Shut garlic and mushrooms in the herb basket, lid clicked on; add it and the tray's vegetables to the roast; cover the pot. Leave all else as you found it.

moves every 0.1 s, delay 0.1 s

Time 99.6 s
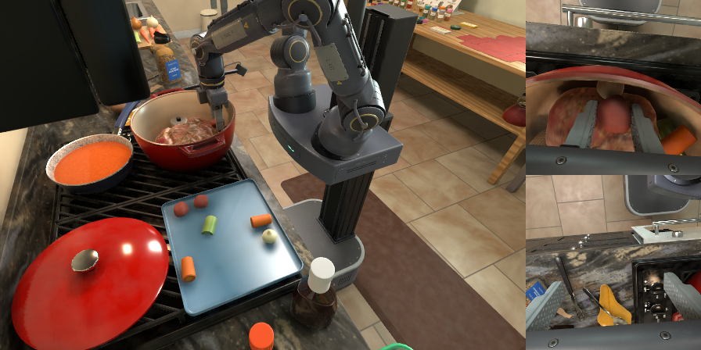C543 R465571531500600500539500408110e540524555 L468625441500600500539500408035e524530401

hold
L501500502500500500528
hold
hold
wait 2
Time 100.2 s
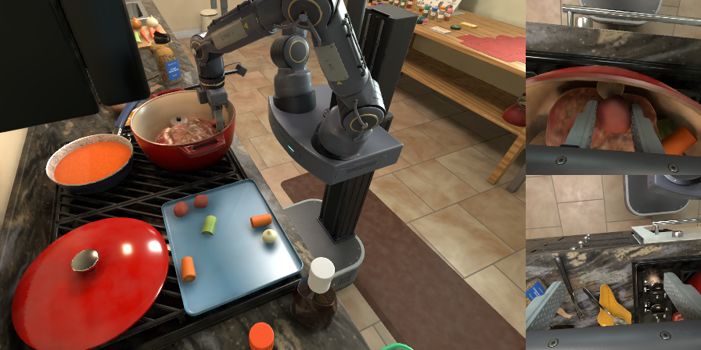C543 R465571531500600500539500408110e540524555 L468625441500600500539500408037e524530401

hold
hold
hold
L500497501
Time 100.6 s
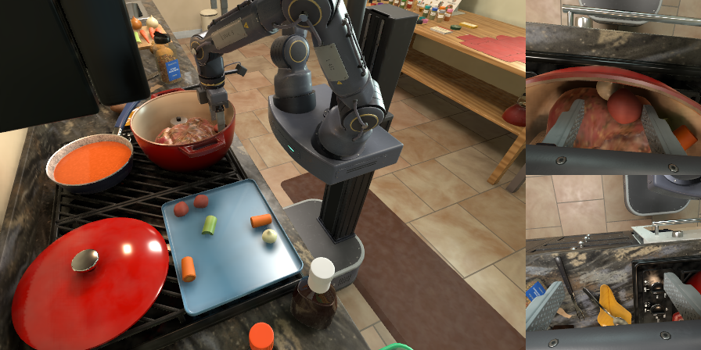C543 R465571531500600500539500408110e540524555 L468625441500600500539500408063e524530401

L500485498
L500471494
L501463482
L500463469499501500500
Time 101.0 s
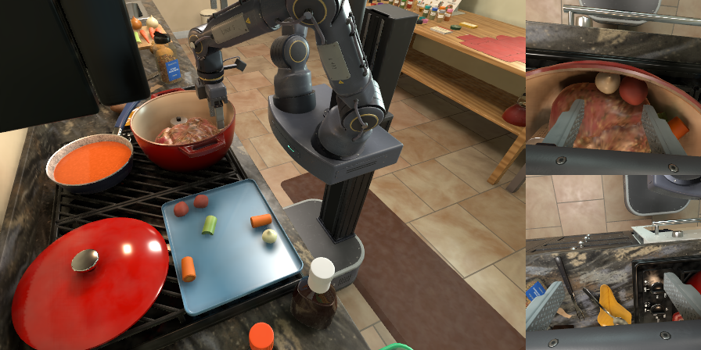C543 R465571531500600500539500408110e540524555 L468617439500600500539500408063e530527400

L499473456
L498483449500502500500
L498492444
L499498443500502500500
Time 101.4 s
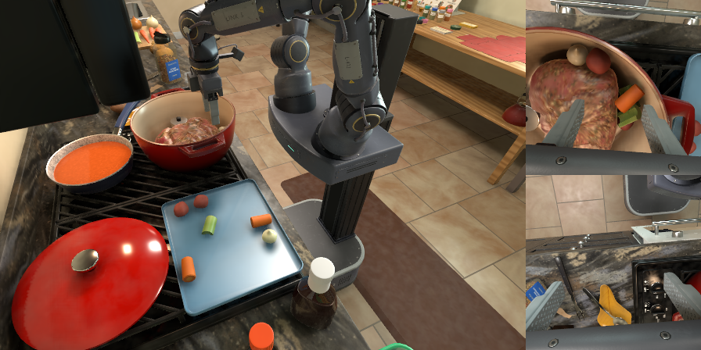C543 R465571531500600500539500408110e540524555 L467607420500600500537500407063e538526393

L499502444499502500500
L498503443499502500500
L498503443e501510481
L499503443499502500500
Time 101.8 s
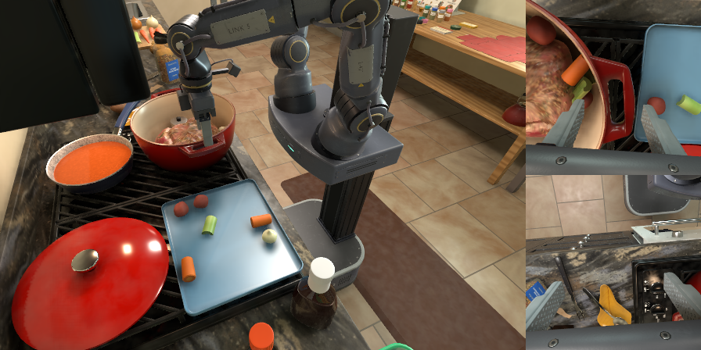C543 R465571531500600500539500408110e540524555 L466608396500600500535500406063e541528387

L499503443
L498503443500502500500
L498503444500502500500
L498504444499502500500
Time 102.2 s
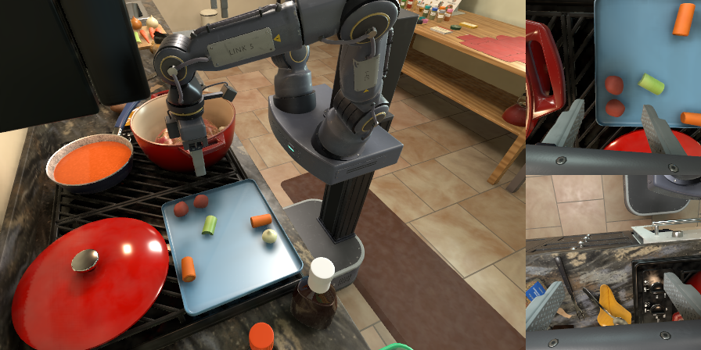C543 R465571531500600500539500408110e540524555 L465609371500600501532501405063e541532380

L499505445499502500500
L499508445
L499514447499501500500
L499520450499502500500
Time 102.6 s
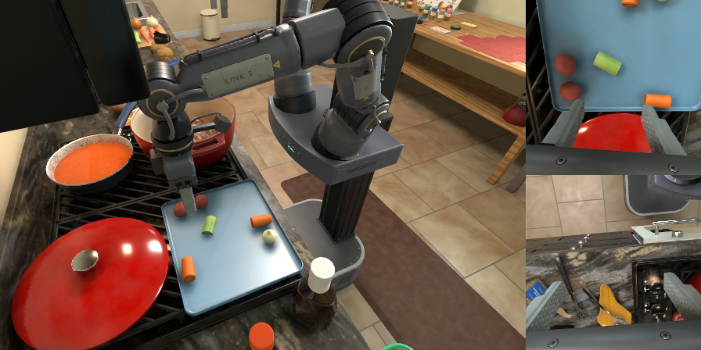C543 R465571531500600500539500408110e540524555 L463612348500600500530500405063e536539373

L499528459
L499532470
L500533483499501501500
L500530492
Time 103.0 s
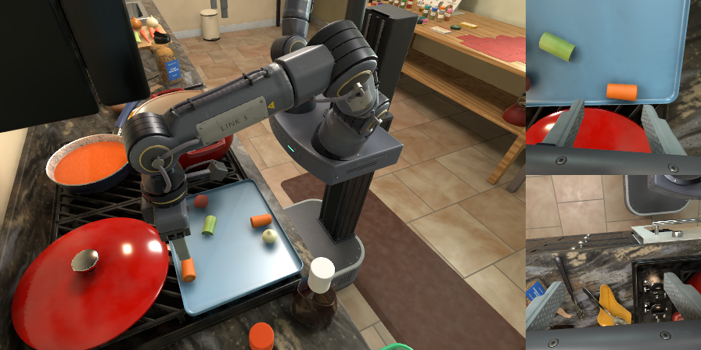C543 R465571531500600500539500408110e540524555 L463624331501600500528500404063e531549367

L501518499
L501506502500500500500
hold
hold
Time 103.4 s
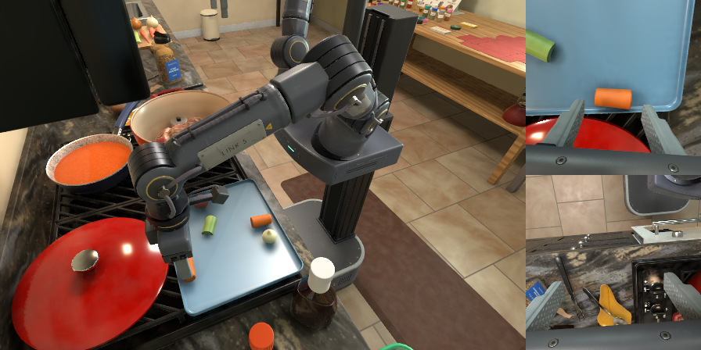C543 R465571531500600500539500408110e540524555 L463630330500600500527500404063e531550366

hold
hold
hold
L500498502
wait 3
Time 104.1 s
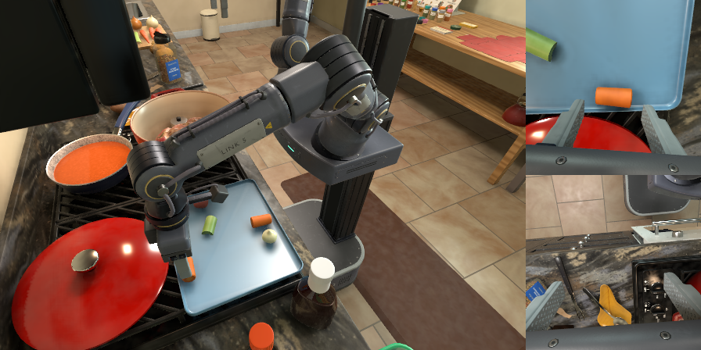C543 R465571531500600500539500408110e540524555 L463630330500600500527500404063e531550366

L501508502
L502517502
L502522502e496514492
L501520502
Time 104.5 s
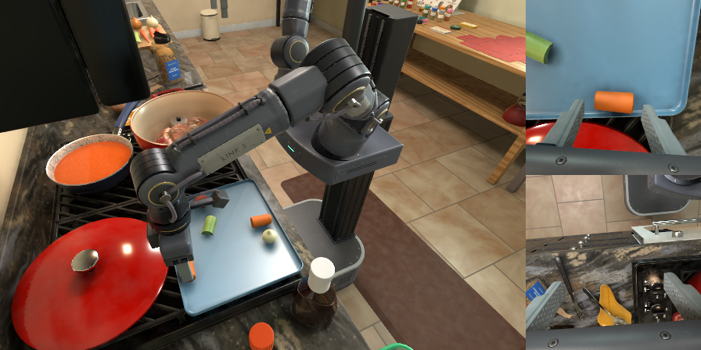C543 R465571531500600500539500408110e540524555 L463636330500600500528500404063e530552365

L501517502
L501512501
L501507501
hold
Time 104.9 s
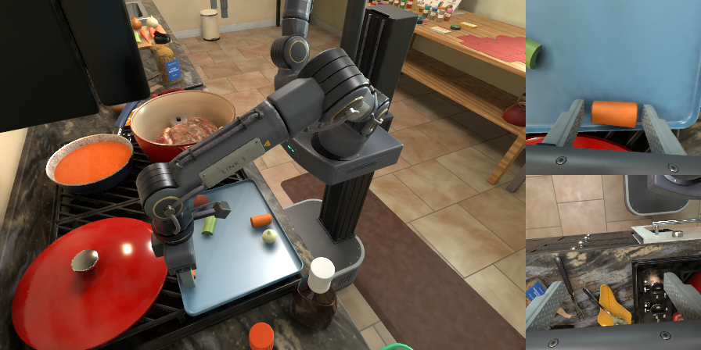C543 R465571531500600500539500408110e540524555 L463641330500600500527500404063e530555364

hold
hold
L501499502500500500479
hold
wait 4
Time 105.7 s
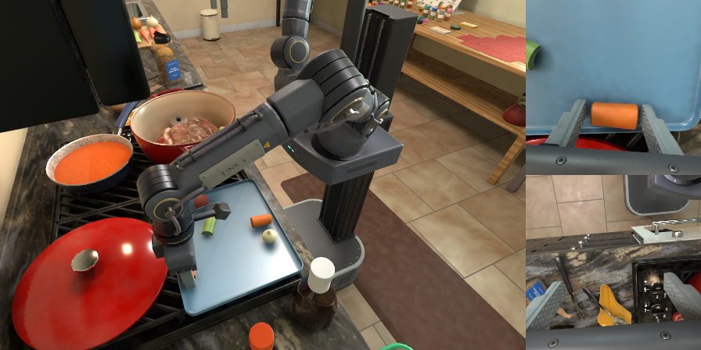C543 R465571531500600500539500408110e540524555 L463642330500600500527500404047e530555364

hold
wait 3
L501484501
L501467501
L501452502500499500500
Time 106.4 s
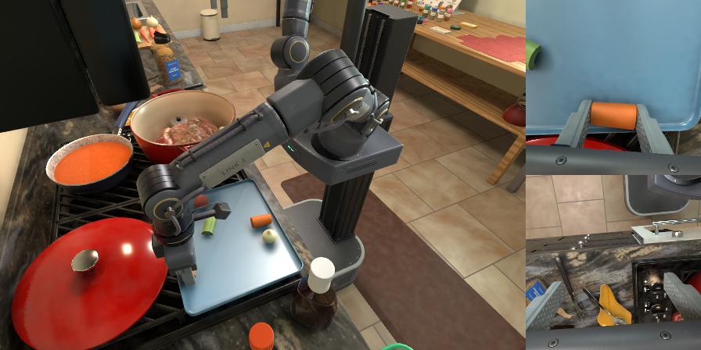C543 R465571531500600500539500408110e540524555 L463638330500600500527500404047e531552365

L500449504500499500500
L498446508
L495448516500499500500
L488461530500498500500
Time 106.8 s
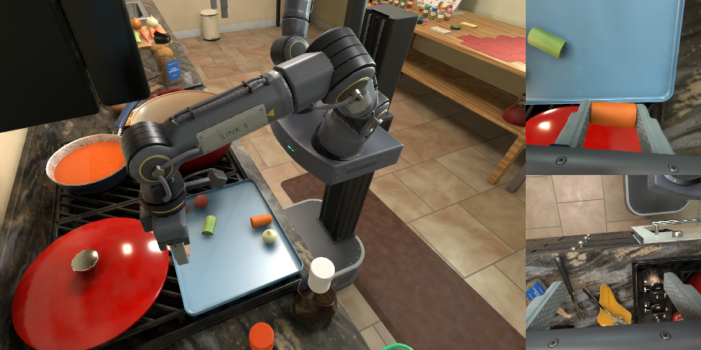C543 R465571531500600500539500408110e540524555 L462617332500600500528500404047e532546370

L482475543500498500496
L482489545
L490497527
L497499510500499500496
